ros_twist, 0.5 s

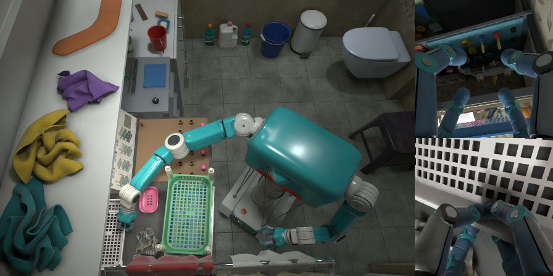R 701 -471 28, 58 10 -81, -81 6 -58, 4, tips 0 -7 122, 7 0 122, 0 10 123, -10 0 122. L 354 80 -14, 37 -53 -76, 46 82 -34, 50, tips 0 32 123, 32 0 123, 0 -32 123, -32 0 123. Base. Camera 601 -95 1316, -35 -24 -91, -59 81 1

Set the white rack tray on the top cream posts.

right_twist: {linear: {x: -0.001, y: 0.000, z: 0.079}, angular: {x: 0.00, y: 0.00, z: 0.00}}
right_gripper: {position: 0.000}
right_thumb: {thumb_x: 0.000, thumb_y: 0.000, thumb_z: 0.000}
right_index: {index_x: 0.000, index_y: 0.000, index_z: 0.000}
right_middle: {middle_x: 0.000, middle_y: 0.000, middle_z: 0.000}
right_ring: {ring_x: 0.000, ring_y: 0.000, ring_z: 0.000}
left_twist: {linear: {x: 0.000, y: 0.000, z: 0.000}, angular: {x: 0.00, y: 0.00, z: 0.00}}
left_gripper: {position: 0.050}
left_thumb: {thumb_x: 0.000, thumb_y: 0.000, thumb_z: 0.000}
left_index: {index_x: 0.000, index_y: 0.000, index_z: 0.000}
left_middle: {middle_x: 0.000, middle_y: 0.000, middle_z: 0.000}
left_ring: {ring_x: 0.000, ring_y: 0.000, ring_z: 0.000}
cmd_vel: {linear: {x: 0.000, y: 0.000}, angular: {z: 0.000}}
